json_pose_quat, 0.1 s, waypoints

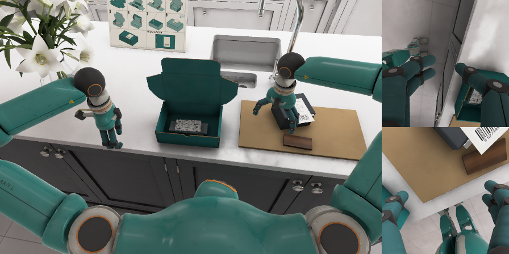R 454 -230 127, 0 -2 -100, -56 -83 1, 118, tips 0 -68 146, 12 67 147, -12 67 147. L 353 285 177, 0 -1 -100, 100 0 0, 30, tips 0 24 145, 12 -22 146, -12 -23 146. Base. Camera -99 15 824, 60 5 -80, 2 -100 -5
{"right": {"position": [0.454, -0.230, 0.127], "rotation": [0.008, 0.957, -0.291, 0.004], "gripper": 0.118, "thumb": [0.000, -0.068, 0.146], "index": [0.012, 0.067, 0.147], "middle": [-0.012, 0.067, 0.147]}, "left": {"position": [0.353, 0.285, 0.177], "rotation": [0.003, 0.708, 0.706, -0.001], "gripper": 0.030, "thumb": [0.000, 0.024, 0.145], "index": [0.012, -0.022, 0.146], "middle": [-0.012, -0.023, 0.146]}, "base": [0.000, 0.000, 0.000]}

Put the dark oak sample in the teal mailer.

{"right": {"position": [0.443, -0.287, 0.129], "rotation": [0.012, 0.983, -0.185, 0.005], "thumb": [0.000, -0.069, 0.145]}, "left": {"position": [0.353, 0.286, 0.178], "rotation": [0.001, 0.706, 0.708, -0.001], "index": [0.012, -0.023, 0.146], "middle": [-0.012, -0.023, 0.147]}, "base": [0.000, 0.000, -0.001]}
